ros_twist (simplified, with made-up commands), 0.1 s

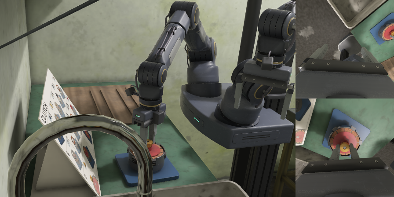R 425 233 101, 0 0 -100, -81 -59 0, 31. L 178 422 280, 0 0 -100, 71 -70 0, 110. Base. Camera 708 1114 611, -28 -89 -37, -96 28 6

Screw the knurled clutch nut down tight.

right_twist: {linear: {x: 0.000, y: 0.000, z: 0.000}, angular: {x: 0.00, y: 0.00, z: 0.00}}
right_gripper: {position: 0.046}
left_twist: {linear: {x: 0.000, y: 0.000, z: 0.000}, angular: {x: 0.00, y: 0.00, z: 0.00}}
left_gripper: {position: 0.110}
cmd_vel: {linear: {x: 0.000, y: 0.000}, angular: {z: 0.00}}
